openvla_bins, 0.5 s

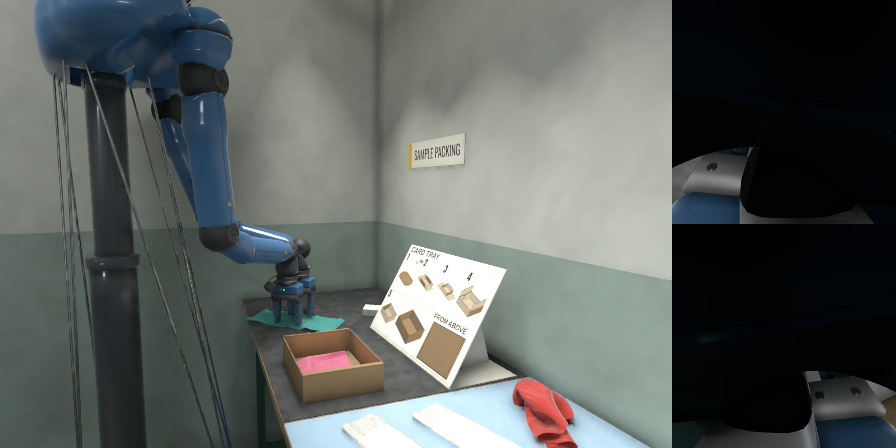R -157 315 1315, 0 100 10, 93 3 -37, 66. L -123 306 1403, 1 100 10, -93 -3 37, 65. Base. Camera 462, -1 -100 -10

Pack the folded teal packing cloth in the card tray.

128 133 129 128 128 128 178 128 134 128 128 128 128 169 128 128 128
